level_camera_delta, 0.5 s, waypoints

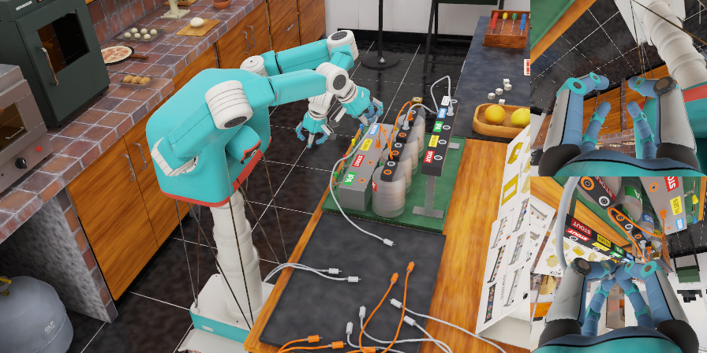R 220 795 1325, 55 77 32, 11 -45 89, 6, tips 0 -14 121, 5 0 115, 0 5 116, -15 0 121. L 45 978 1514, -20 93 30, -24 25 -94, 36, tips 0 25 123, 25 0 123, 0 -25 123, -25 0 123. Base. Camera 1138, -7 59 80, 99 11 0

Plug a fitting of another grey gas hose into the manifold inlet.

R501497503498499499494t500522484i481500485m500480484r532500475 L500500499500500500501t500500500i500500500m500500500r500500499 B500500500
